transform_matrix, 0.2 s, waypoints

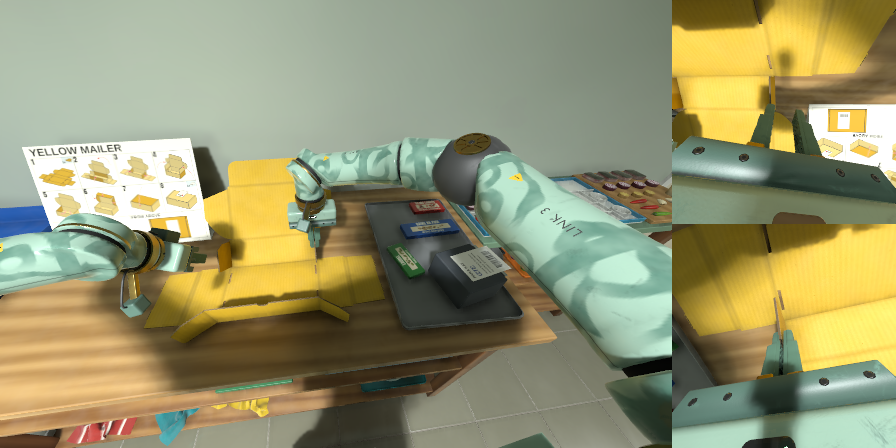R 586 -51 75, -2 1 -100, 8 100 0, 2. L 550 222 126, 57 -15 -81, 35 94 7, 25. Base. Head -13 42. Camera 173 -18 516, 72 -16 -68, -22 -98 0
right matrix: -0.996 0.083 -0.016 0.586 0.083 0.997 0.006 -0.051 0.016 0.005 -1.000 0.075; gripper: 0.002
left matrix: -0.747 0.347 0.567 0.550 0.323 0.935 -0.146 0.222 -0.581 0.074 -0.810 0.126; gripper: 0.025
base: 0.000 0.000 0.000
head: -0.219 0.742

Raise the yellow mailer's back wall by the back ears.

right matrix: -0.986 0.074 0.149 0.574 0.073 0.997 -0.013 -0.051 -0.149 -0.002 -0.989 0.074; gripper: 0.000
left matrix: -0.650 0.579 0.491 0.523 0.555 0.804 -0.213 0.239 -0.518 0.134 -0.845 0.131; gripper: 0.020
